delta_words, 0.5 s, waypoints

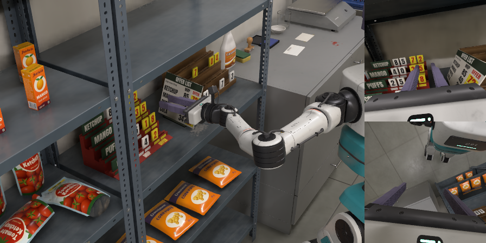R 713 694 1754, 0 100 0, -93 0 -37, 128. L -78 891 1554, -81 8 58, 58 0 82, 40. Base. Camera 1040, -1 53 85, 100 3 0

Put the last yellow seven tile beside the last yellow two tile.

R right 1 L right 50 up 50 away 90 tipaway 0 B501500500
